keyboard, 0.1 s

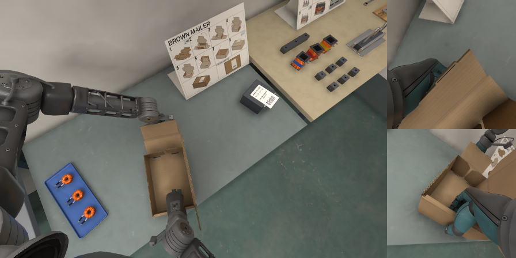R -77 835 -6, 2 100 -6, -20 7 98, 40, tips 15 17 124, 21 72 125, 6 71 125, -12 71 122. L -149 835 304, 1 86 -51, 1 -51 -86, 30, tips 15 -24 124, 21 -70 126, 4 -69 125, -12 -70 122. Base. Head 26 69. Camera 1643, 0 93 36, 100 0 0

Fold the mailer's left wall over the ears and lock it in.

R> f4 thumb 0 2 0 L> thumb -1 0 0
